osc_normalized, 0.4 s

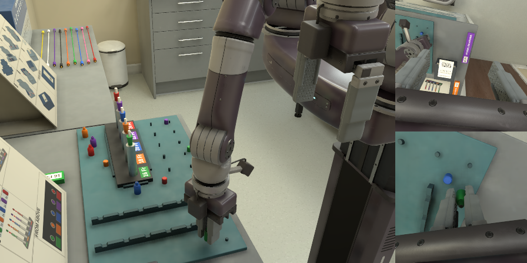R 362 117 45, 0 0 -100, -49 87 0, 16. L 269 277 406, 0 1 -100, 0 100 1, 94. Base. Camera 556 636 644, -26 -80 -54, -95 30 1

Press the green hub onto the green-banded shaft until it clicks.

[0.191, -0.455, 0.296, 0.002, -0.013, -0.129, 1.00, 0.000, -0.002, 0.001, 0.000, 0.000, 0.000, -1.00, 0.000, 0.000, 0.000]
